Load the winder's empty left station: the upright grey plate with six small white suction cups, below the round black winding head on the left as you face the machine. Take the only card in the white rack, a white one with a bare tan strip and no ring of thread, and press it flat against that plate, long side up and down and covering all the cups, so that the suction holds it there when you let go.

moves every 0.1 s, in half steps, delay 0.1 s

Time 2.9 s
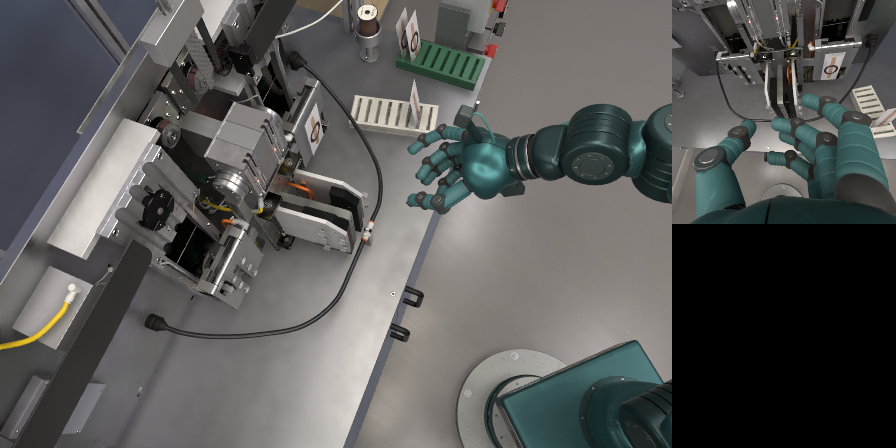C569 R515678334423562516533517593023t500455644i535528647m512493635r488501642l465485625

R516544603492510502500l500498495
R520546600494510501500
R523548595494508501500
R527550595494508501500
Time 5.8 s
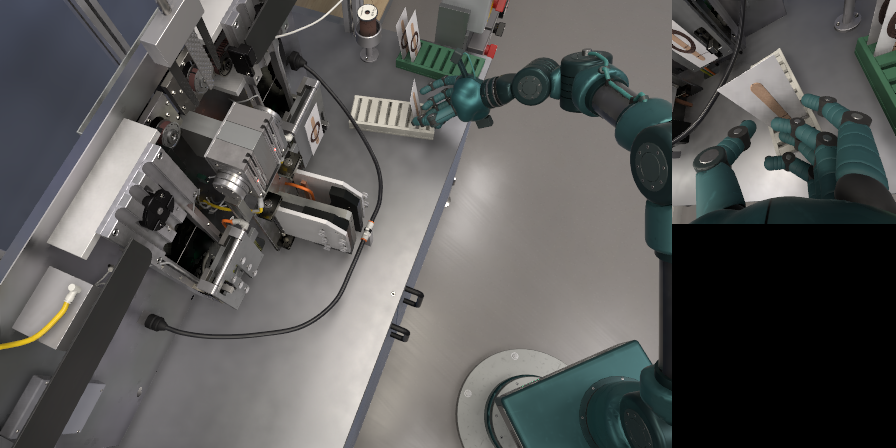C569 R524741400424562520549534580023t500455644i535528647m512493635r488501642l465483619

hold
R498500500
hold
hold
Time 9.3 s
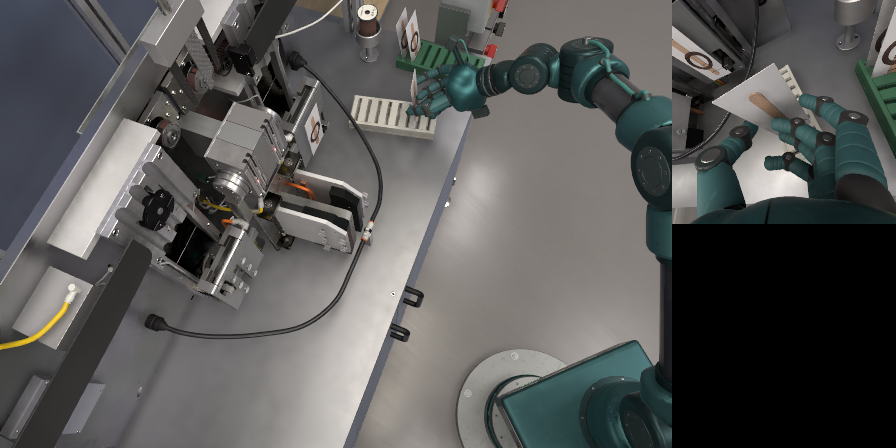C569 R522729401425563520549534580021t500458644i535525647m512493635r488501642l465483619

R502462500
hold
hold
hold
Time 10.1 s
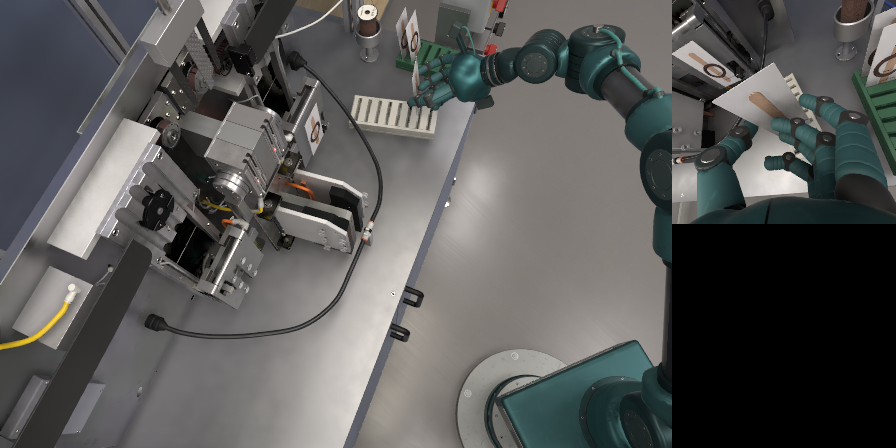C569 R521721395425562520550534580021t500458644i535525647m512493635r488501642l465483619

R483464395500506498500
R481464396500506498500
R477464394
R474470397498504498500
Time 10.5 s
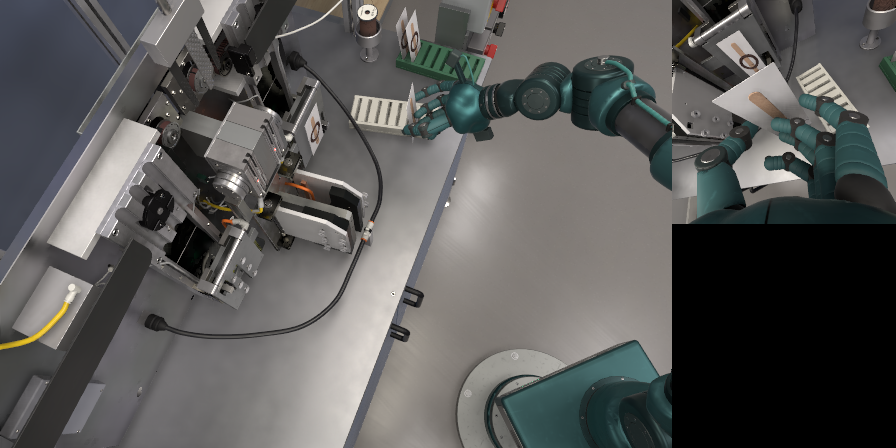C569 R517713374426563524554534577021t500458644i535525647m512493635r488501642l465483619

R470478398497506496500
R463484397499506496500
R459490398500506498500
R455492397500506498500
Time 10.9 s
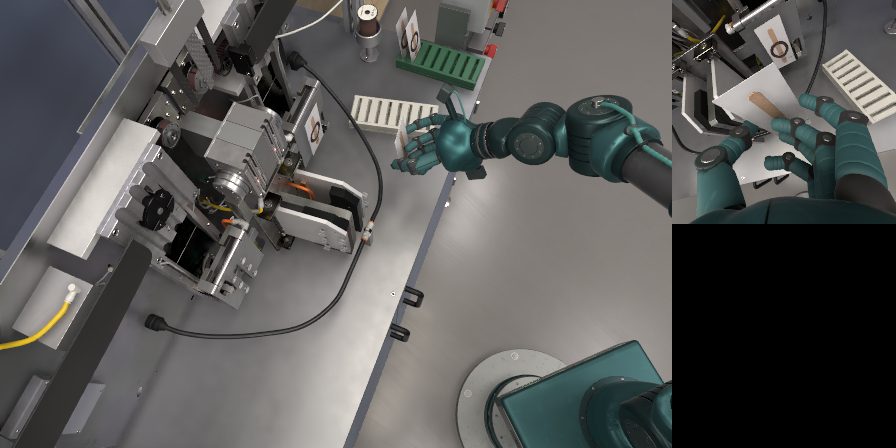C569 R511709352428564526557533575021t500458644i535525647m512493635r488501642l465483619

R455494397500506498500
R455494399500504498500
R454496399498504498500
R454496399498506498500
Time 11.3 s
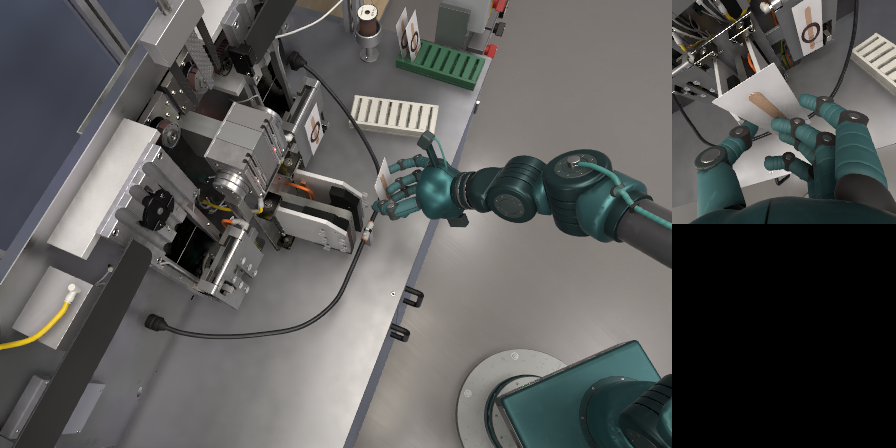C569 R501708331430565529561533572021t500458644i535525647m512493635r488501642l465483619

R454496401500506498500
R448500404
R444506413500504500500
R437514427500504502500
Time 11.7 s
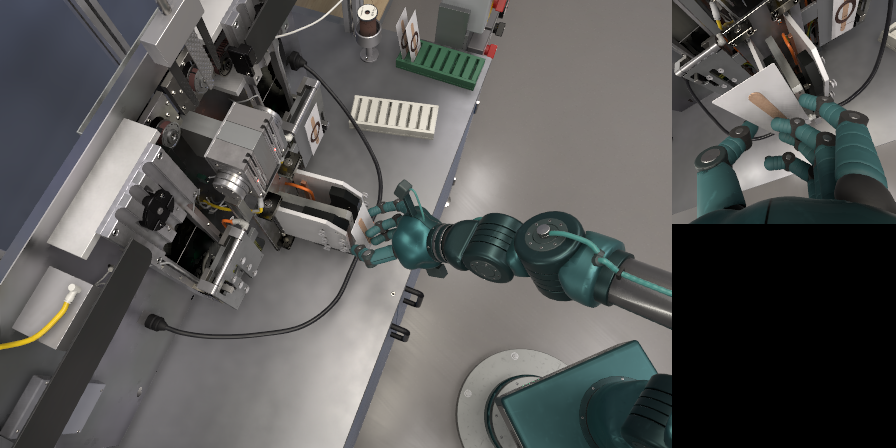C569 R491707311432566531563533570021t500458644i535525647m512493635r488501642l465483619

R429522439503502505500
R421530452504500507500
R419536461504500507500
R421538471504500509500
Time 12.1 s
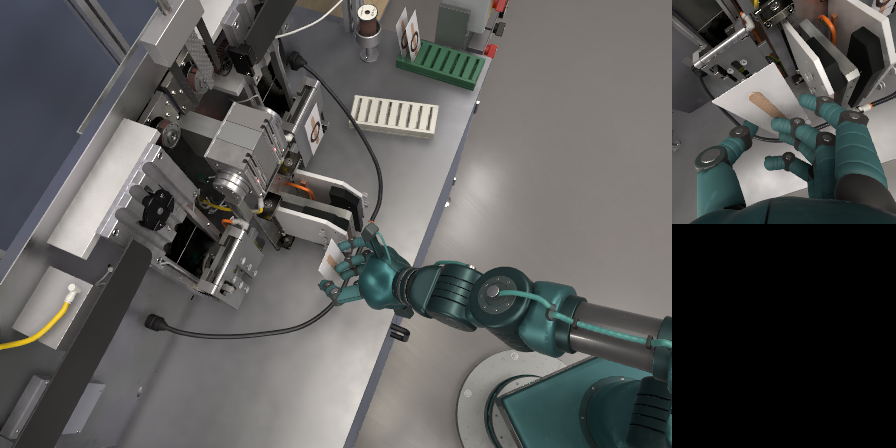C569 R476712299430563533563534570021t500458644i535525647m512493635r488501642l465483619

R424540476504500509500
R432538487504500509500
R442540495504500507500
R447538502502500508500
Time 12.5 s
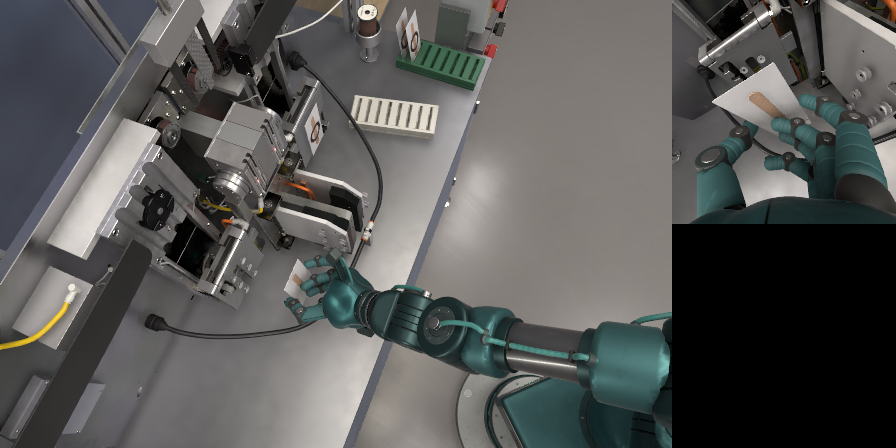C569 R461720295426558535561536570021t500458644i535525647m512493635r488501642l465483619

R453538507502500508500
R453538509504500509500
R459536508504500507500
R474524505
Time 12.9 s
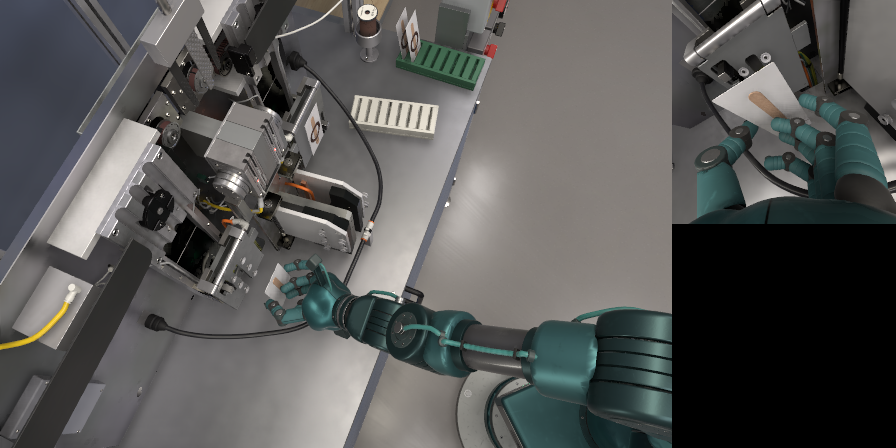C569 R450728296423553536559538571021t500458644i535525647m512493635r488501642l465483619

R490508502500500502500
hold
hold
hold
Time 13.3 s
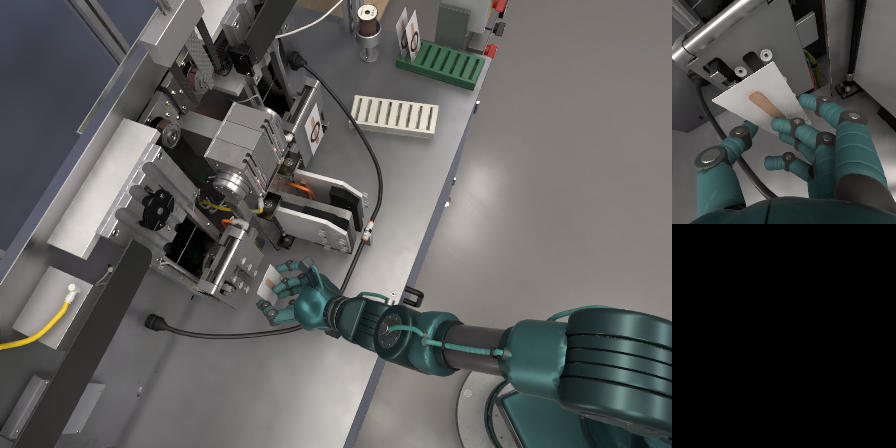C569 R448730296423552536559538571021t500458644i535525647m512493635r488501642l465483619

hold
R498500502500500502500
R485502509504498507500
R473504516504498511500
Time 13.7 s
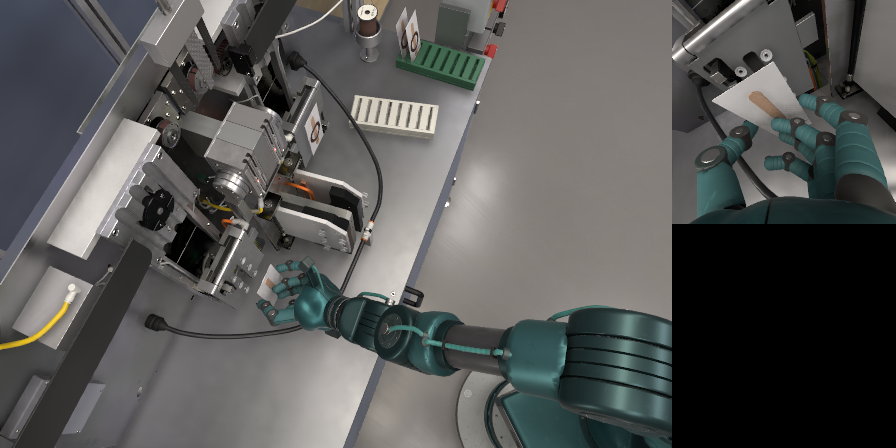C569 R448730297422551536558539571021t500458644i535525647m512493635r488501642l465483619

R465504517505498513500
R467500517504498511500
R470502514502498508500
R476500513501498504500
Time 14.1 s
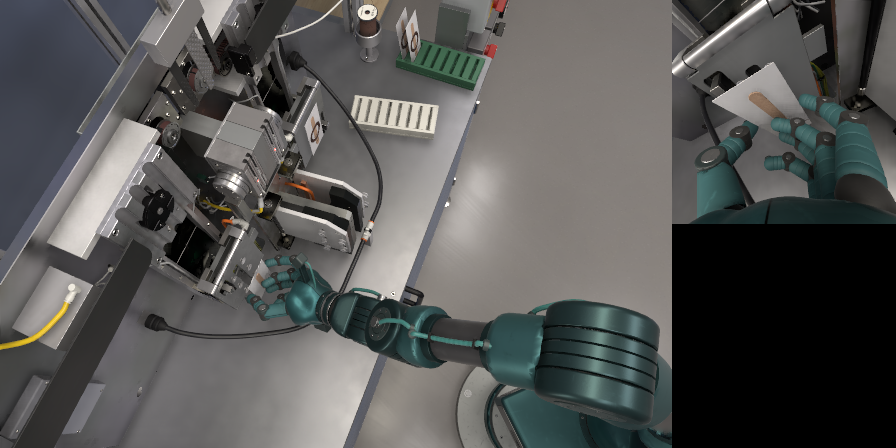C569 R441731300418543537554541574021t500458644i535525647m512493635r488501642l465483619

R480500510
R481500508
R485500505
R489500504
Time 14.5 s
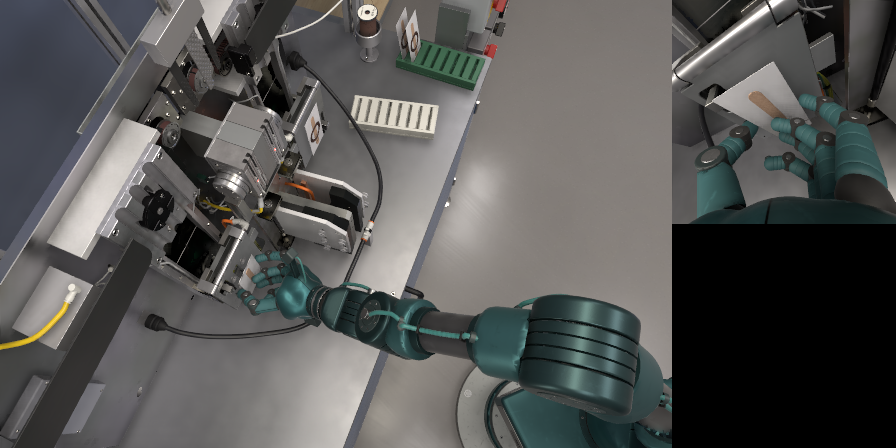C569 R436731302417542536553541574021t500458644i535525647m512493635r488501642l465483619

Rt500501500
hold
hold
hold
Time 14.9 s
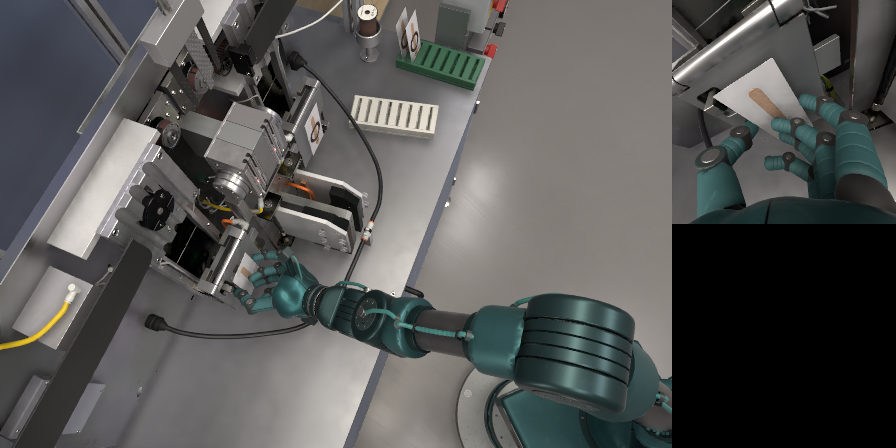C569 R436731302417542536553541574020t500459644i535525647m512493635r488501642l465483619

Rm500502501
hold
hold
Rm500502501
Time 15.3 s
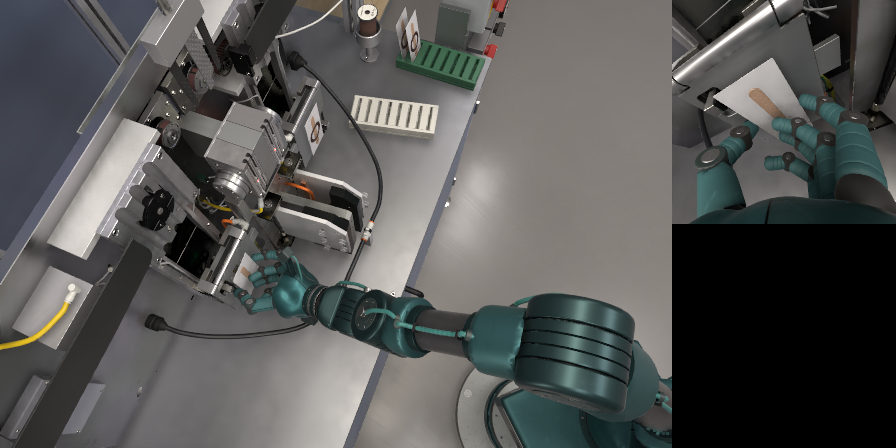C569 R436731302417542536553541574020t500459644i535525647m512495635r488501642l465483619

Rm500502501
hold
Rm500502501
Rm500502501
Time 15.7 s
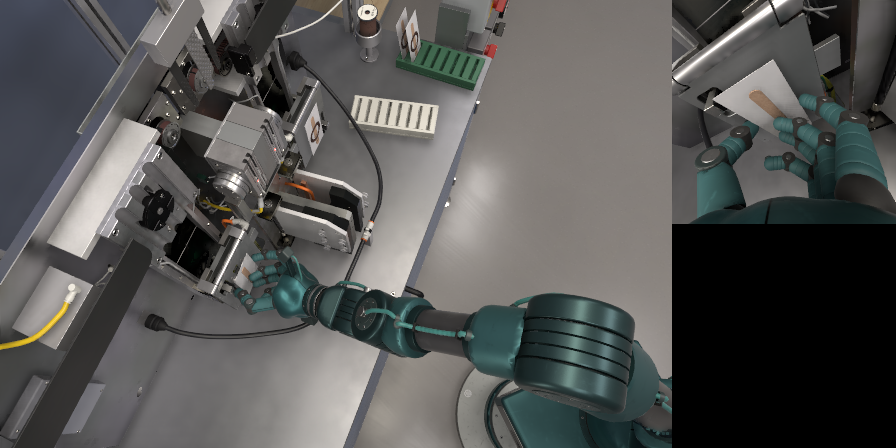C569 R436731302417542536553541574021t500459644i535525647m512496636r488501642l465483619

hold
hold
Rm500504504
R497498505
Rm500504504
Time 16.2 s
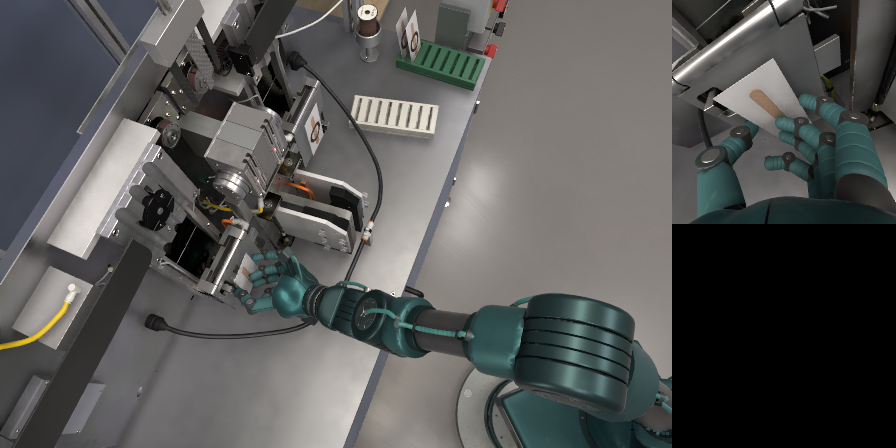C569 R436731302417542536553541574023t500459644i535525647m512500639r488501642l465483619

Rm500504504
hold
Rm500504503
Rm500503503
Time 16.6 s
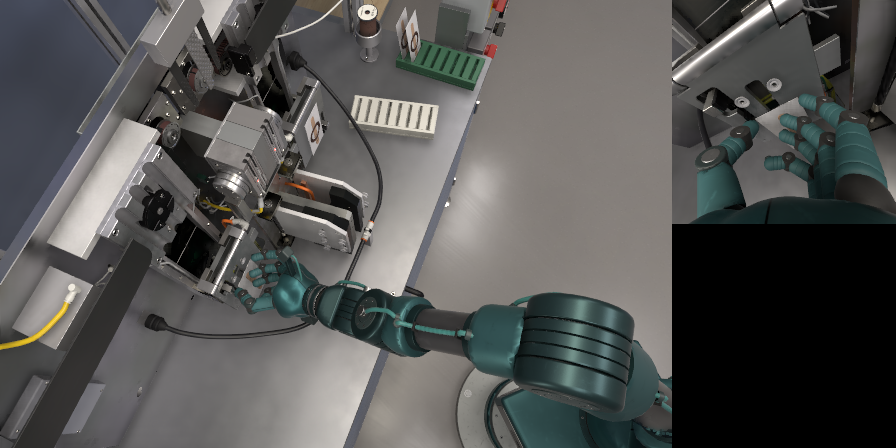C569 R436731302417542536553541575025t500459644i535525647m512504643r488501642l465483619

R496498503
hold
hold
hold
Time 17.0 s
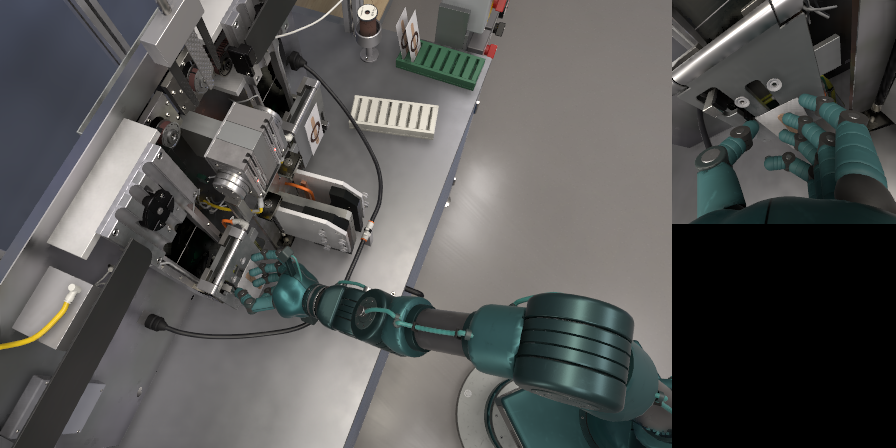C569 R436731302417542536553541575026t500459644i535525647m512506645r488501642l465483619

Rt500494500i500503500m500501501
Rt500491500
Rt500489500
Rt500487500m500502502
R495496503t500486499m500503502
hold
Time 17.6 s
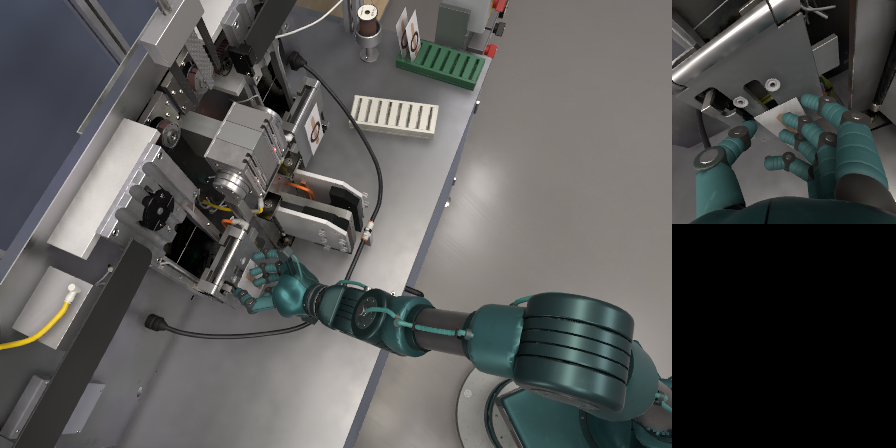C569 R436731303417542536553541574030t500455644i535527647m512506646r488501642l465483619

Rm500503501
Rt500494500m500503500
Rt500500501m500503499
Rt500506502m500502498
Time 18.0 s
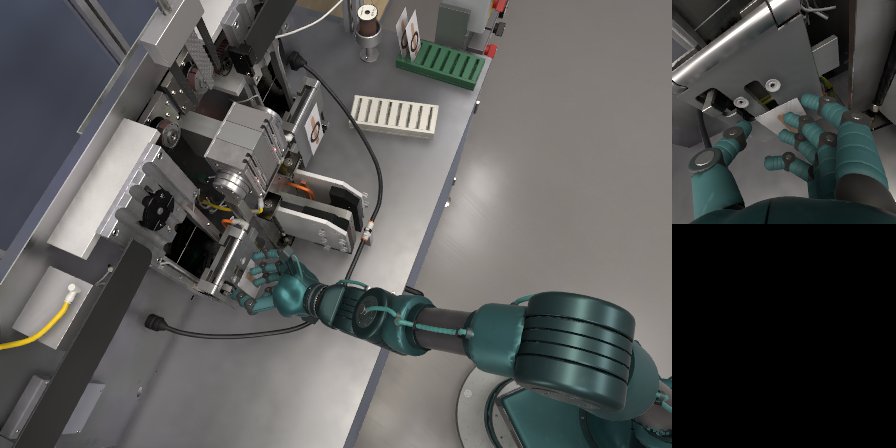C569 R436731303416542535552541575036t500450644i535527647m512508646r488501642l465483619

Rt500511502m500499499
Rt500514502m500498500
R497500505t500517501
R501502504t500517499
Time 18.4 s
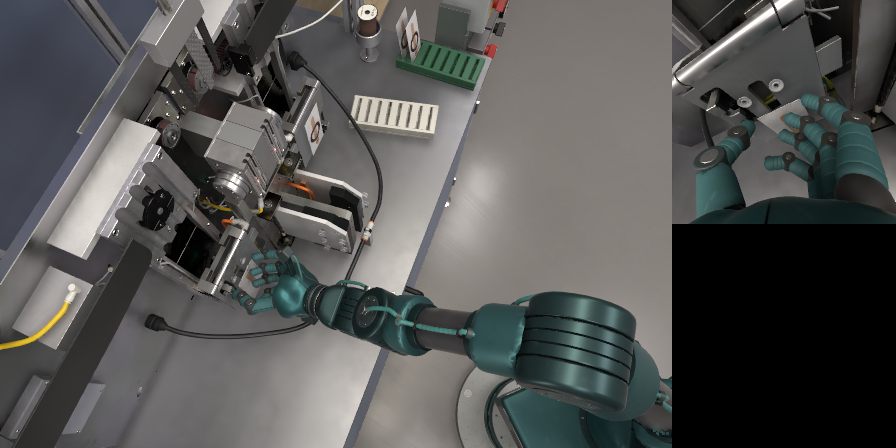C569 R436731302416542535552541575028t500457645i535527647m512507645r488501642l465483619

R508502500499506496500t500514498m500499500
R513506495498504490500t500505497
R517514493495504487500t500493499
R515528493492504481500t500488500
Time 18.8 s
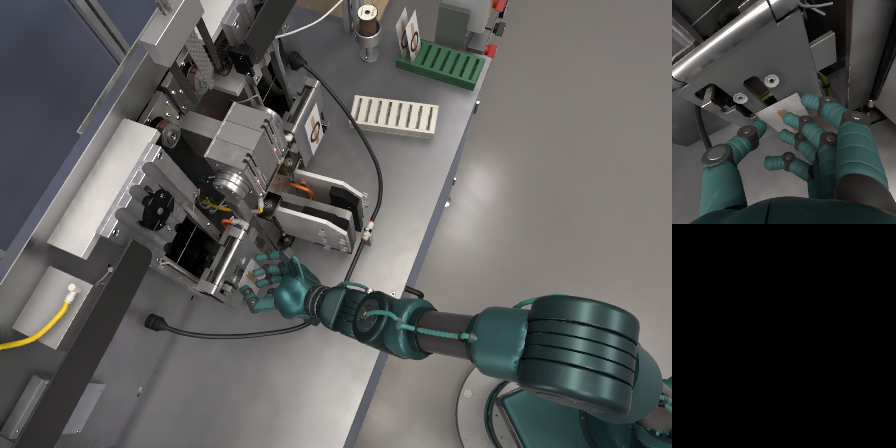C569 R438732302419547536556539573018t500468643i535527647m512506645r488501642l465483619

R513536493489502476500t500488501
R507542496489502474500
R504544499491502475500
R500544500492500479500t500497500
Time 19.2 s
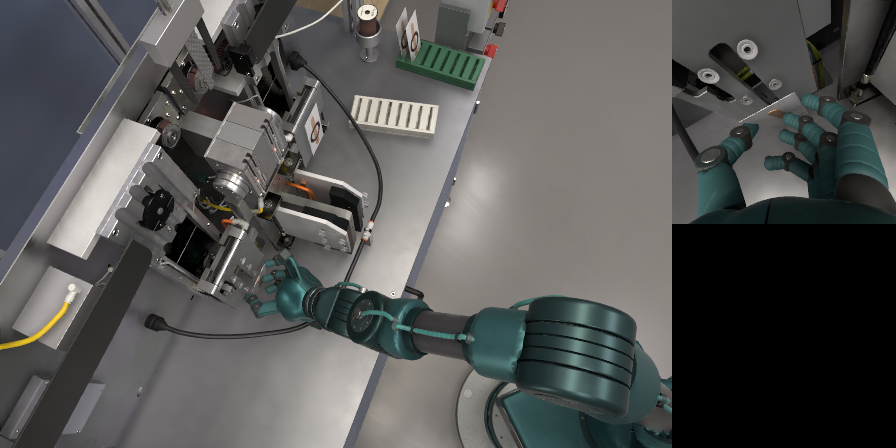C569 R440741301429562534563534569028t500457644i535527647m512506645r488501642l465483619

R498542502492500481500
R498526502
hold
hold
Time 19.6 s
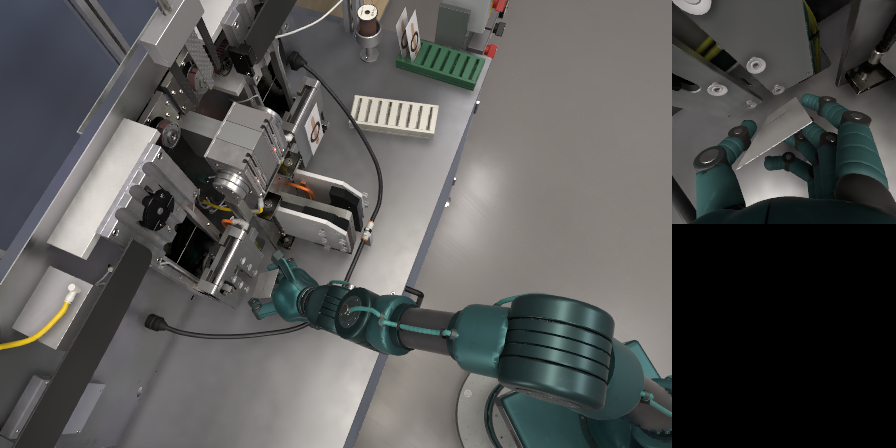C569 R440747301435569531566531568029t500456644i535527647m512506645r488501642l465483619

hold
Rm500496498
Rm500491494
hold
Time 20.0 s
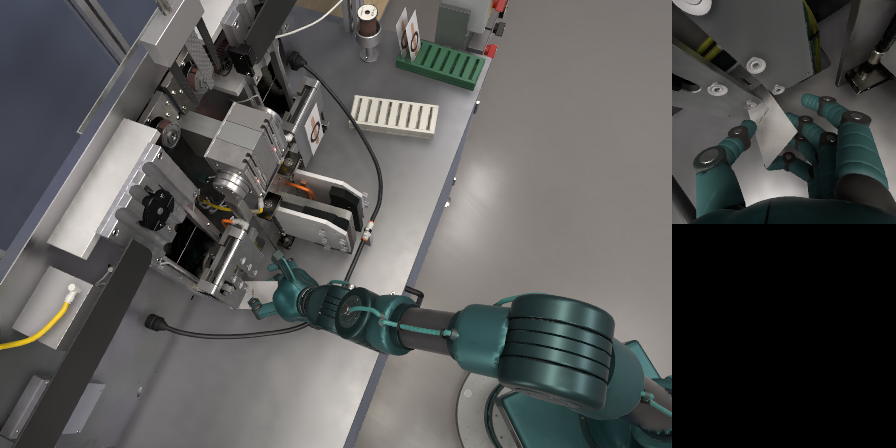C569 R440747301435569531566531568028t500456644i535527647m512503643r488501642l465483619

Rm500493495
Rm500494495
Rm500495495
hold
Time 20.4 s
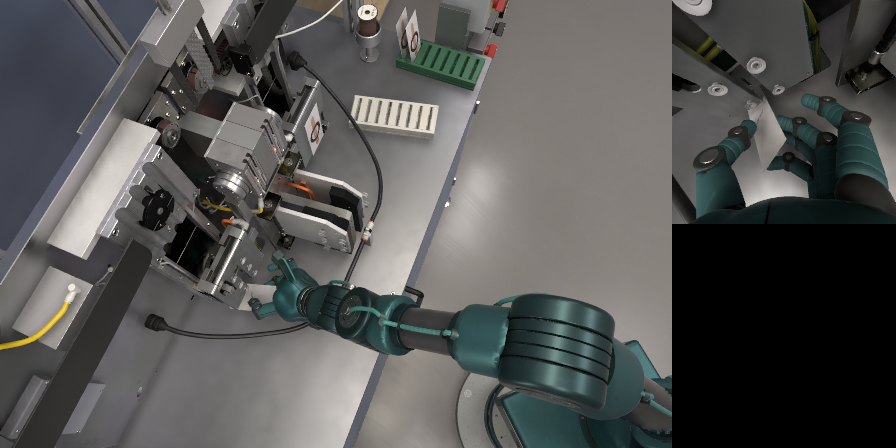C569 R440747301435569531566531568023t500456644i535527647m512495637r488501642l465483619

hold
hold
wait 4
Rt500508500r500496498
Rt500503502
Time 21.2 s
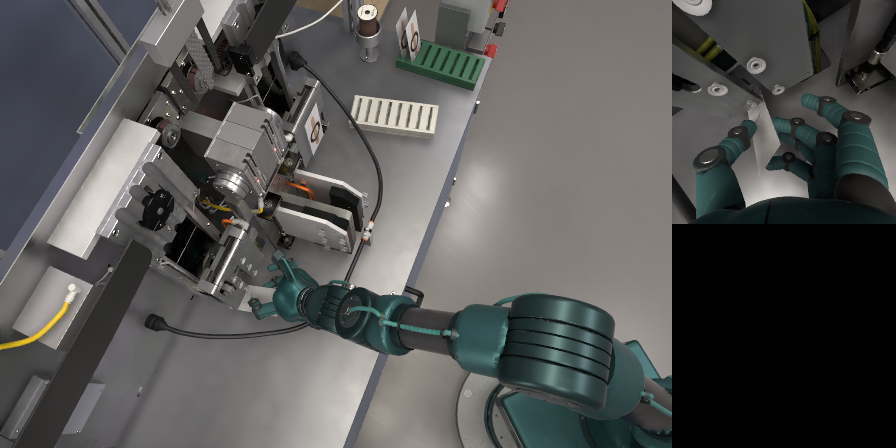C569 R440747301435569531566531568022t500456644i535527647m512493635r488500641l465483619

Rt500503502r500497498
Rt500503502r500498498
Rt500505501
Rt500506501
Rt500507500r500499498
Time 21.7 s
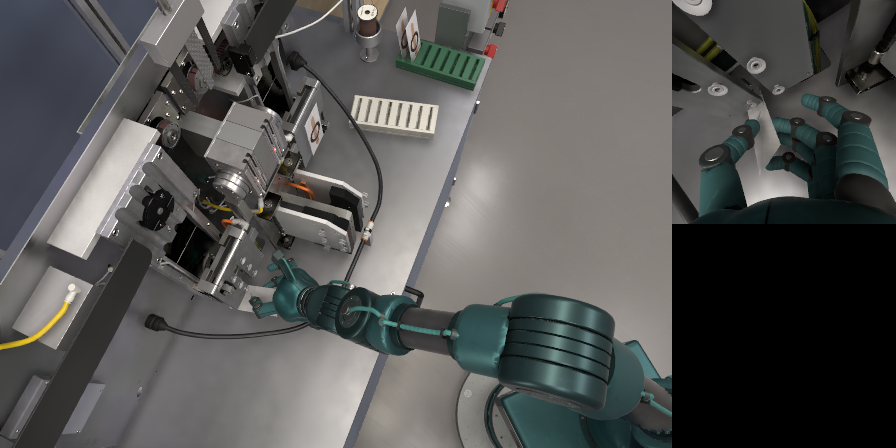C569 R440747301435569531566531568015t500461646i535527647m512493635r488496639l465483619

Rt500507500
Rt500507500m500499499
R500500500500500498500t500508500r500499499
Rm500497498l500499500
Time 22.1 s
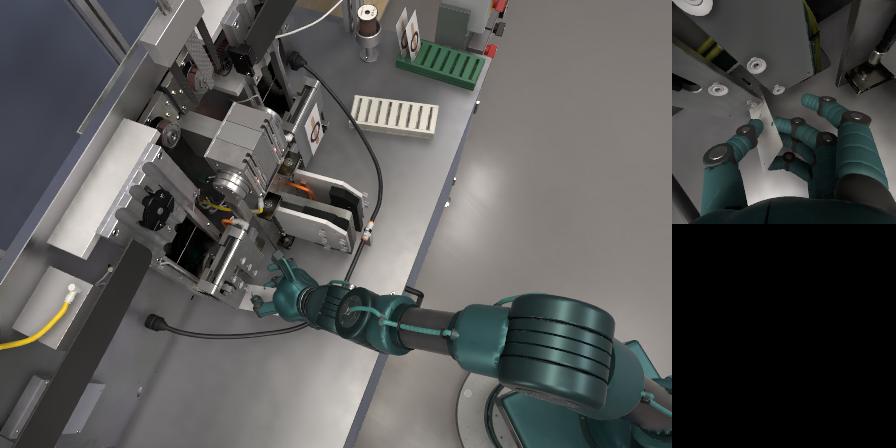C569 R440747301435569531566531568011t500465647i535527647m512494635r488495637l465484619

hold
Rm500496497l500498499
R504498497500500498500l500497499
R507496496499500496500
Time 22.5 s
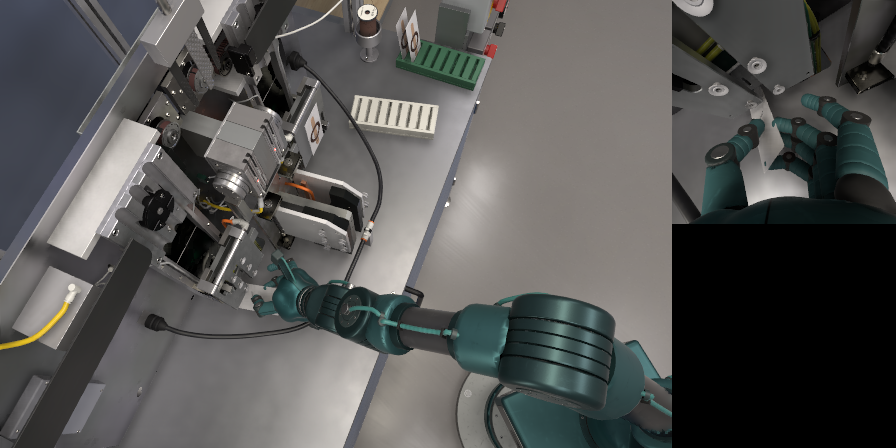C569 R440746301435570531566531568010t500466647i535527647m512494635r488495636l465483620

R511494496497500496500
R511496496497500496500
R511494496499500496500
R509492496
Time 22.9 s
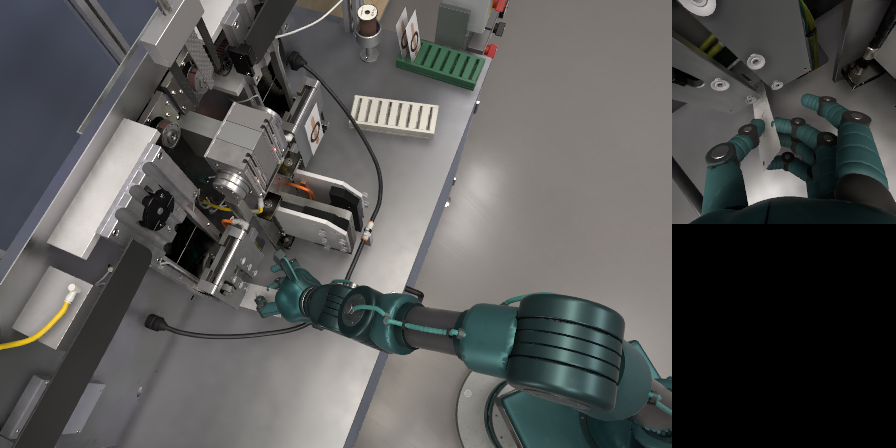C569 R442745300437571530567530568009t500467647i535527647m512494634r488495636l465482620

R509490496
R511490496
R511490496
R509490496m500501501l500502500
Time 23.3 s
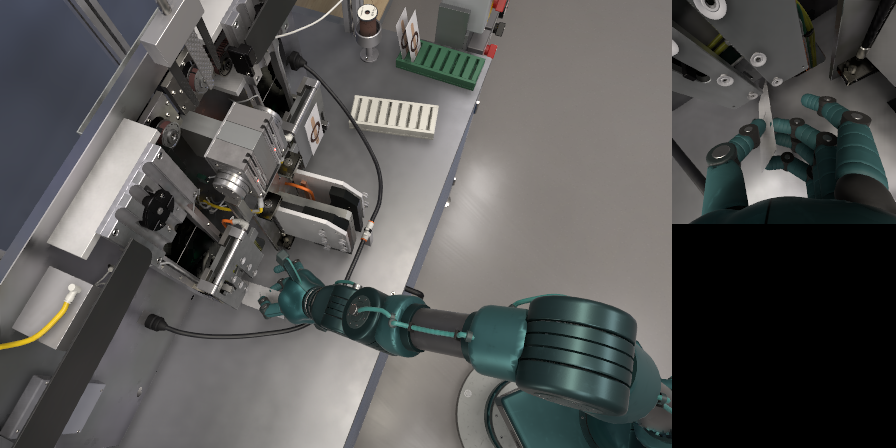C569 R445743299437572530567530568007t500468647i535527647m512492633r488495636l465481620

R505494497
hold
Rt500504500
Rt500504500m500499501
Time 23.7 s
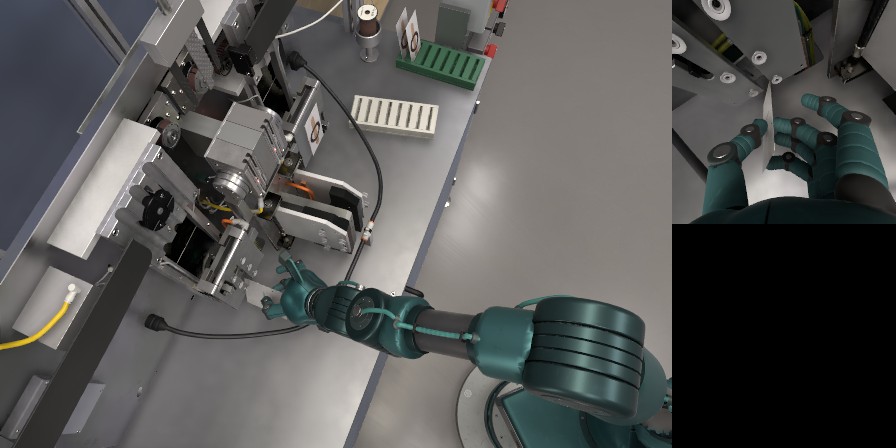C569 R445742298437572530567530568006t500470647i535527647m512494635r488495636l465483620

Rt500505500
R506496499499500496500t500505499m500497499l500499499
R511494496497500495500l500499498
R513492495497500495500m500496497l500498498
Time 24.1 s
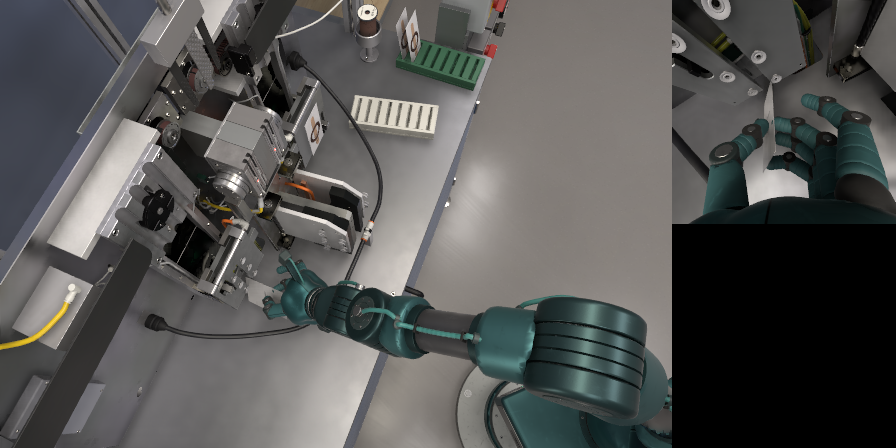C569 R446742298439573529567529568004t500472647i535527647m512493635r488495636l465484620

R514494497497500495500l500498497
R512492498499500494500m500498498
R512490498499500494500
R511490496499500494500
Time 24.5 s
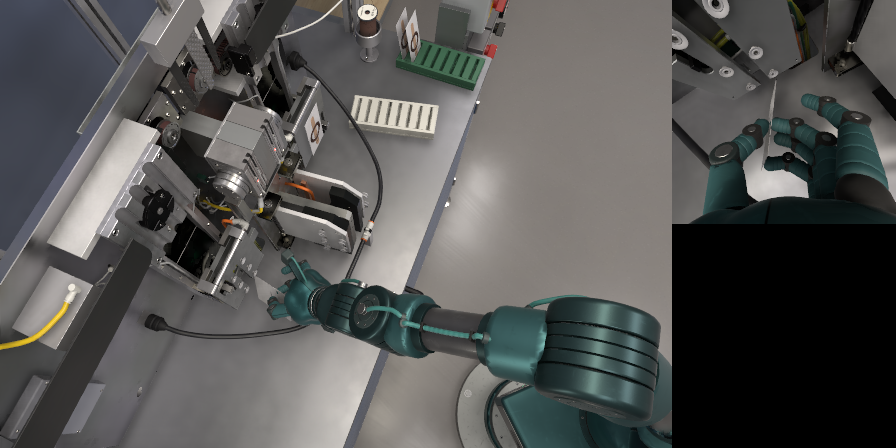C569 R449740297441576528568528567002t500472647i535527647m512492634r488495636l465483618

R514490497
R511490496497500496500m500502502l500501503
R510490498t500503500m500503503l500501503
R508492498t500504500m500503502l500501502
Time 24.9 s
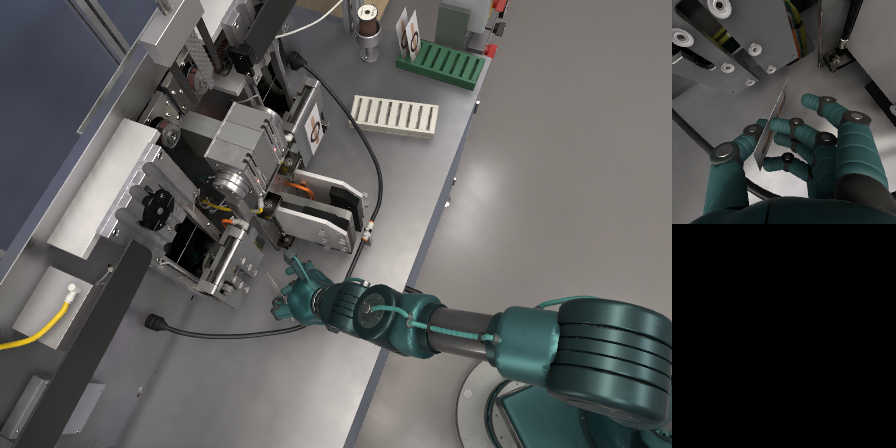C569 R452738297443578527569527567001t500475646i535527647m512493635r488495636l465483619

R508492498m500501500
R507492496m500499499
R507492496
R507492496t500502500m500498499
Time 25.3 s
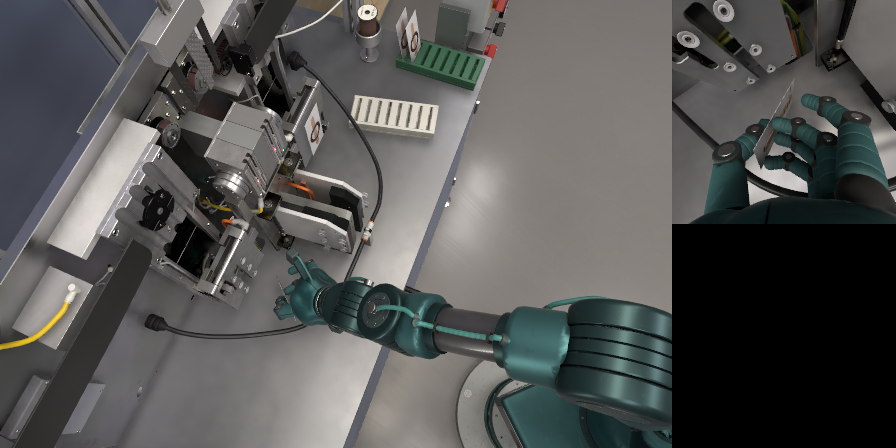C569 R453736296443578527569527567000t500477646i535527647m512494635r488495636l465483620

R506492499t500504499m500497498
R504494499t500505499l500500499
hold
Rm500497498l500499498
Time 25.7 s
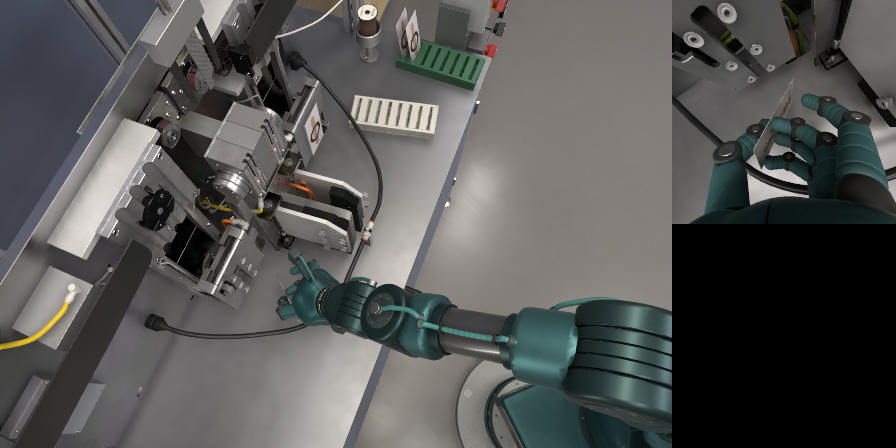C569 R454735296443578527569527567000t500478646i535527647m512494635r488495636l465484620

hold
R500496500m500497497l500498498
R501472496498500498500m500496497l500497498
R505446493493502497500
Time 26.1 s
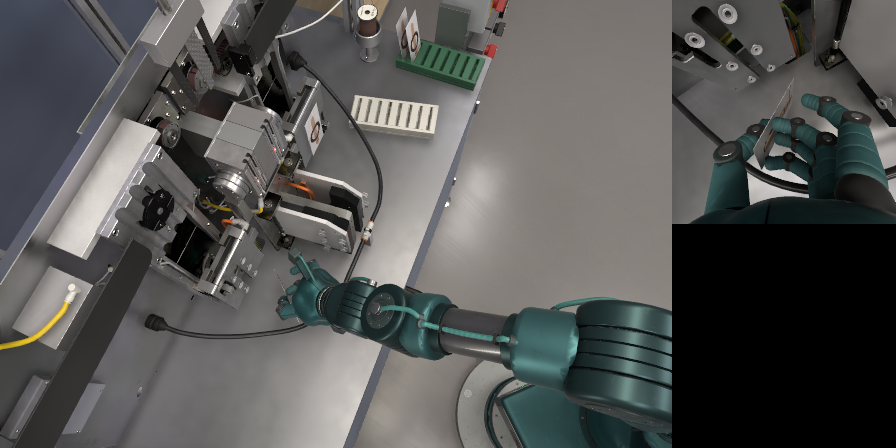C569 R454733296444578527569527567000t500478646i535527647m512493635r488495636l465483619

R508434488491502496500
R513434485489500494500
R522436475486500493500
R532438467486502491500
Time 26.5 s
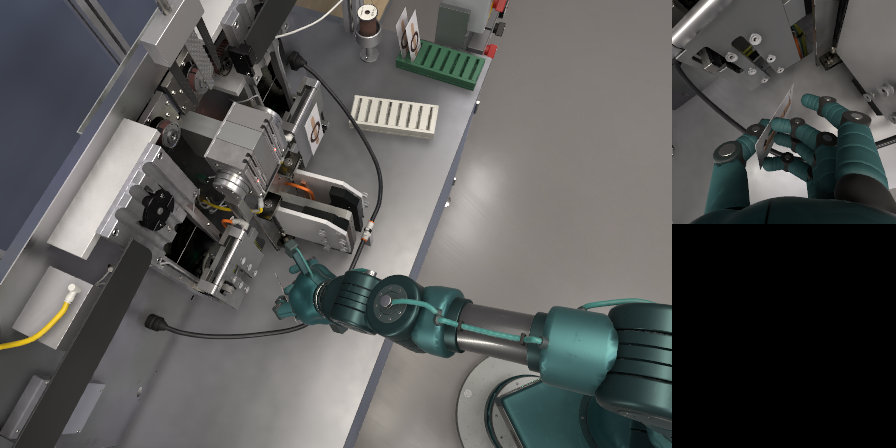C569 R457719292447582521571529564000t500478646i535527647m512493634r488495636l465482618

R539444458484502489500
R542448453480502490500
R542460455477502488500
R541478459475502487500
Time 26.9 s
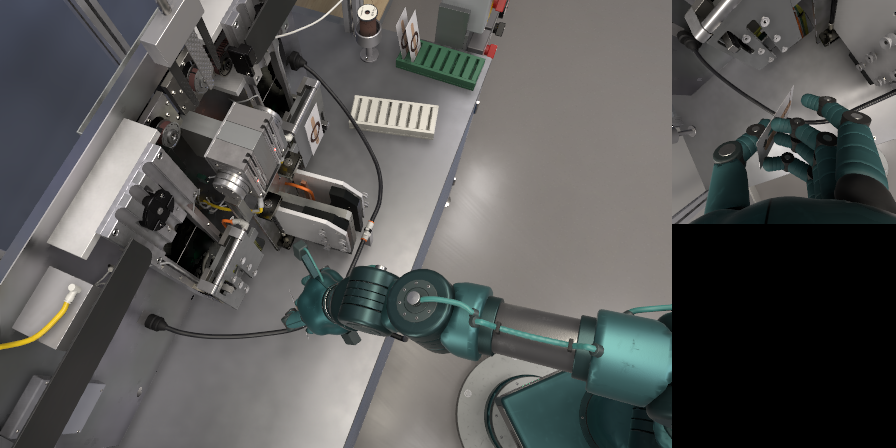C569 R466709283453588511574532559000t500478646i535527647m512493634r488495636l465482618

R536502464472500483500
R531520469468502484500
R527532472468502482500
R524536477468502482500
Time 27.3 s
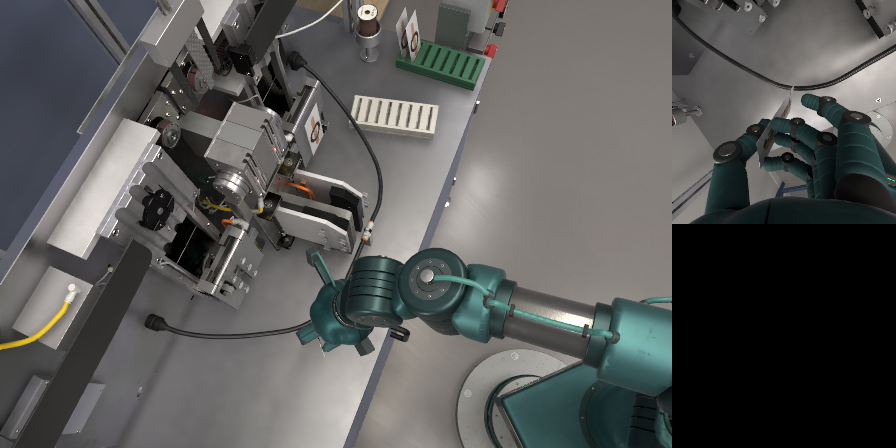C569 R473711276464593493579535551000t500478646i535527647m512493634r488495636l465482618

R515544485466502482500
R509552492466502482500
R500556500468502482500
R495556503470502483500
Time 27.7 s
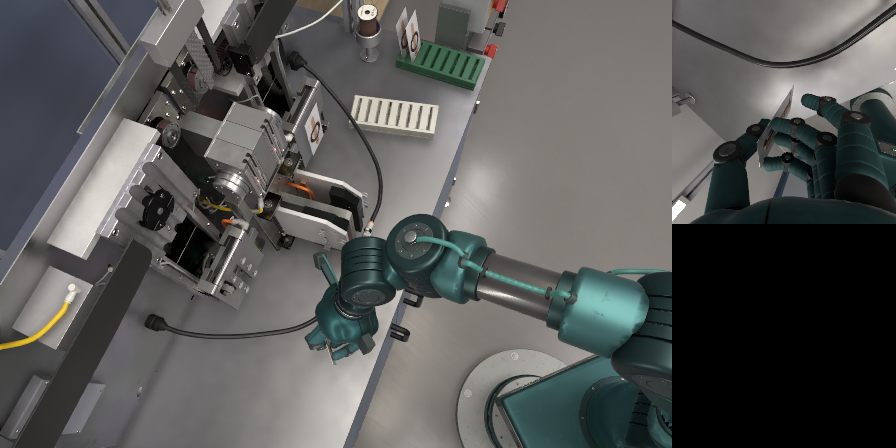C569 R475721273475593472584535541000t500478646i535527647m512493634r488495636l465482618

R495554505475502489500
R497550505482502493500
R496544503491500496500
R498538500
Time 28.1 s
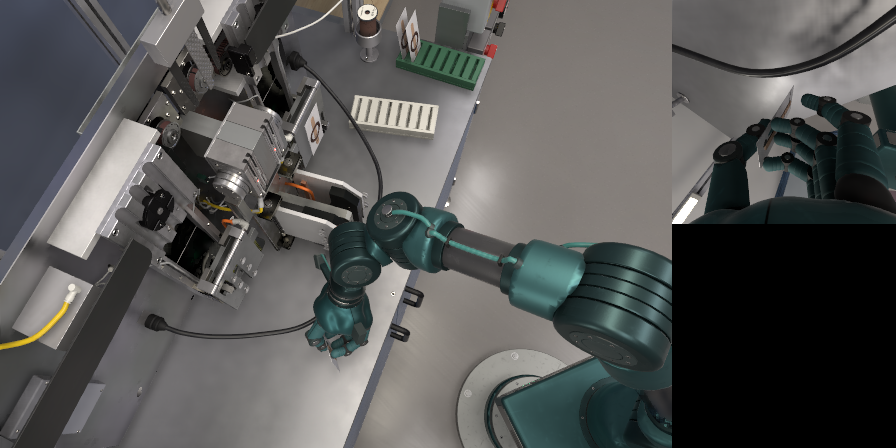C569 R475731273481590461587534536000t500478646i535527647m512493634r488495636l465482618

R500522500
hold
hold
hold
R500500502509498504500t500503500m500499500l500502502
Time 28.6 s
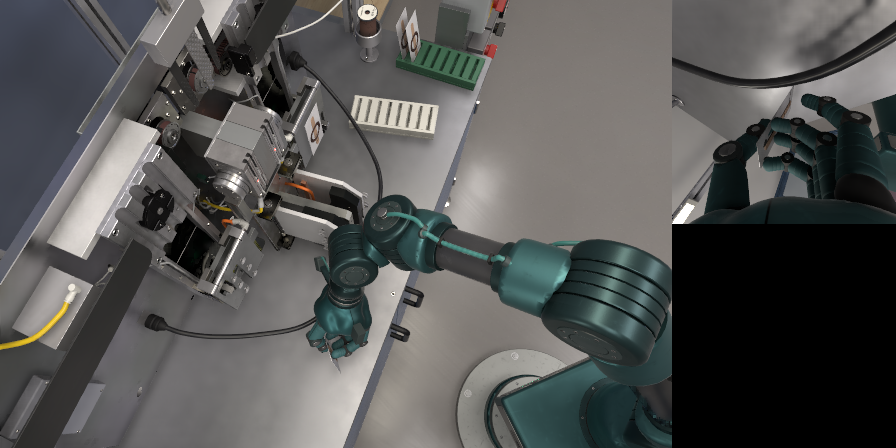C569 R475734274481590461587534536000t500478646i535527647m512493634r488495636l465482618

R503502505518494507500
R503502505518494507500t500503499
R503504505511498504500
R500504502506500501500
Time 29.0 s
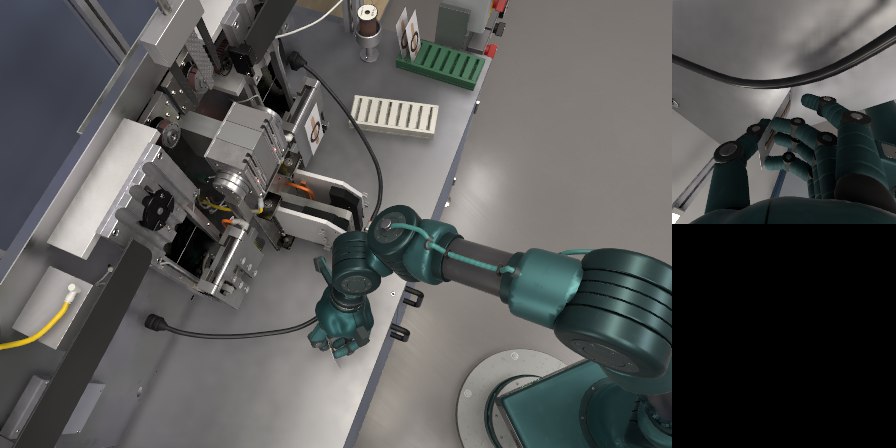C569 R475735275479593469584534542000t500478647i535527647m512493635r488495636l465484619

R500504500m500499499l500499500
hold
hold
hold
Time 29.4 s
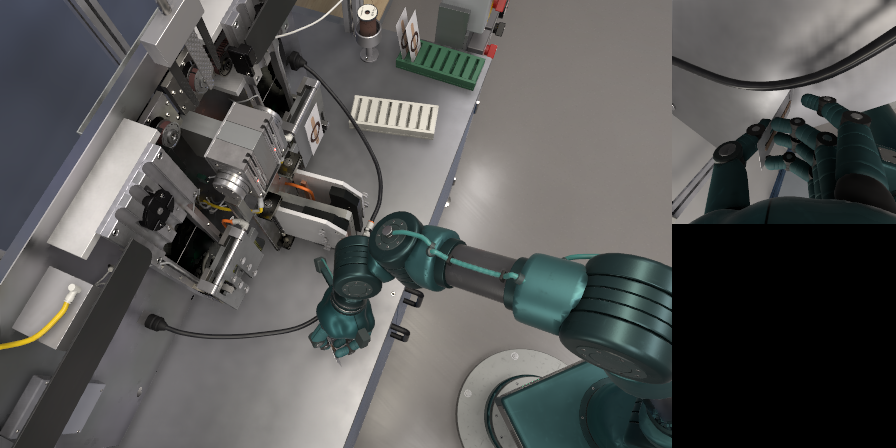C569 R475735275479593470584533543000t500478646i535527647m512494635r488495636l465484620

Rt500499500m500502502r500503502l500502502
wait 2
Rt500499500m500503502r500503502l500502502
Rt500498500l500502502
hold
Rt500499499m500502501r500502501l500502502
